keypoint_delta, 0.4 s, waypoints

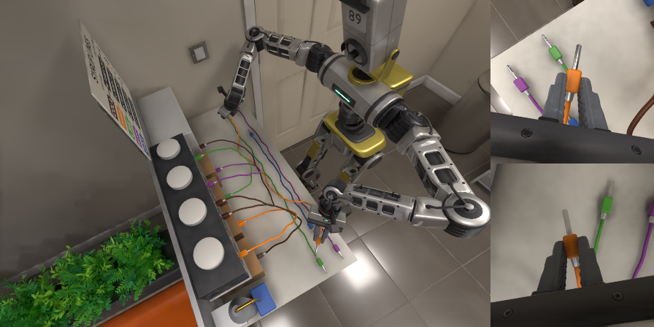R -211 878 836, -40 87 30, 61 0 79, 15. L 160 852 195, -18 86 -47, -94 0 34, 15. Base. Camera 1821, -10 85 52, 99 12 0

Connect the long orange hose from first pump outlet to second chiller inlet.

R517455493498501478469501460 L496440528497500507466500511 B500500500
